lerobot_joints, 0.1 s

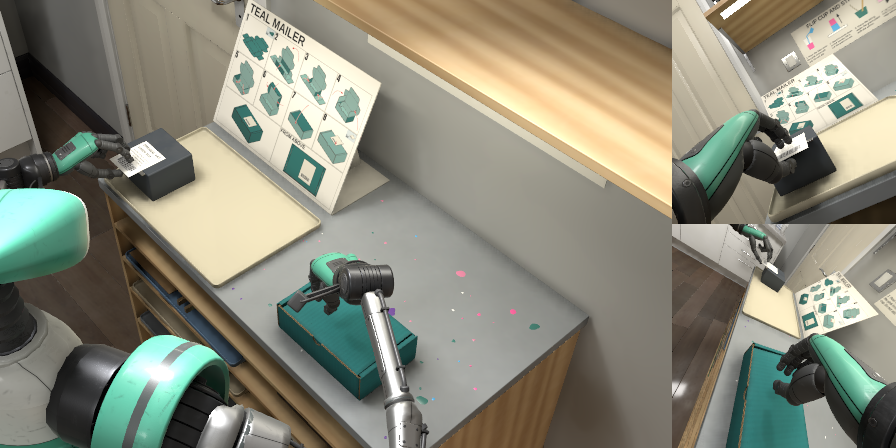R joints 25 65 -23 116 77 -55 -13, 475 -220 950, 10 10 -99, 71 69 14, 14, tips 15 33 124, 21 62 125, 4 62 125, -13 63 122, -28 65 109. L joints 46 32 -18 41 128 -49 -91, 692 324 907, 57 -49 -66, -60 30 -74, 23, tips 15 -28 125, 24 -65 126, 6 -66 126, -10 -40 66, -22 -39 59. Torso joints 285. Base. Camera -416 -594 2083, 66 26 -70, 38 -93 1
{"right_j1.pos": 24.9, "right_j2.pos": 64.5, "right_j3.pos": -23.4, "right_j4.pos": 115.9, "right_j5.pos": 76.9, "right_j6.pos": -55.1, "right_j7.pos": -12.7, "right_grip.pos": 15, "right_thumb_x.pos": 14.8, "right_thumb_y.pos": 32.7, "right_thumb_z.pos": 124.1, "right_index_x.pos": 21.0, "right_index_y.pos": 61.7, "right_index_z.pos": 125.2, "right_middle_x.pos": 4.1, "right_middle_y.pos": 61.9, "right_middle_z.pos": 125.5, "right_ring_x.pos": -12.5, "right_ring_y.pos": 62.6, "right_ring_z.pos": 121.9, "right_little_x.pos": -27.6, "right_little_y.pos": 64.6, "right_little_z.pos": 109.4, "left_j1.pos": 45.5, "left_j2.pos": 32.2, "left_j3.pos": -17.7, "left_j4.pos": 40.6, "left_j5.pos": 128.1, "left_j6.pos": -48.5, "left_j7.pos": -91.4, "left_grip.pos": 24, "left_thumb_x.pos": 15.0, "left_thumb_y.pos": -28.2, "left_thumb_z.pos": 124.5, "left_index_x.pos": 23.8, "left_index_y.pos": -65.4, "left_index_z.pos": 125.6, "left_middle_x.pos": 6.3, "left_middle_y.pos": -66.4, "left_middle_z.pos": 125.5, "left_ring_x.pos": -9.9, "left_ring_y.pos": -39.8, "left_ring_z.pos": 66.3, "left_little_x.pos": -21.5, "left_little_y.pos": -39.0, "left_little_z.pos": 59.2, "t1.pos": 285.2, "forward.pos": 0.0, "left.pos": 0.0, "turn_left.pos": 0.0}

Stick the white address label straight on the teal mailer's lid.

{"right_j1.pos": 24.9, "right_j2.pos": 64.5, "right_j3.pos": -23.3, "right_j4.pos": 116.0, "right_j5.pos": 76.9, "right_j6.pos": -55.0, "right_j7.pos": -12.7, "right_grip.pos": 15, "right_thumb_x.pos": 14.9, "right_thumb_y.pos": 32.4, "right_thumb_z.pos": 124.2, "right_index_x.pos": 21.0, "right_index_y.pos": 61.8, "right_index_z.pos": 125.2, "right_middle_x.pos": 4.1, "right_middle_y.pos": 62.1, "right_middle_z.pos": 125.6, "right_ring_x.pos": -12.5, "right_ring_y.pos": 63.2, "right_ring_z.pos": 121.8, "right_little_x.pos": -27.5, "right_little_y.pos": 64.5, "right_little_z.pos": 109.5, "left_j1.pos": 45.4, "left_j2.pos": 32.3, "left_j3.pos": -17.8, "left_j4.pos": 40.8, "left_j5.pos": 128.0, "left_j6.pos": -48.3, "left_j7.pos": -91.1, "left_grip.pos": 24, "left_thumb_x.pos": 15.1, "left_thumb_y.pos": -27.7, "left_thumb_z.pos": 124.8, "left_index_x.pos": 23.7, "left_index_y.pos": -65.3, "left_index_z.pos": 125.7, "left_middle_x.pos": 6.3, "left_middle_y.pos": -65.8, "left_middle_z.pos": 125.8, "left_ring_x.pos": -10.0, "left_ring_y.pos": -40.0, "left_ring_z.pos": 65.9, "left_little_x.pos": -21.3, "left_little_y.pos": -39.0, "left_little_z.pos": 59.1, "t1.pos": 285.2, "forward.pos": 0.0, "left.pos": 0.0, "turn_left.pos": 0.0}
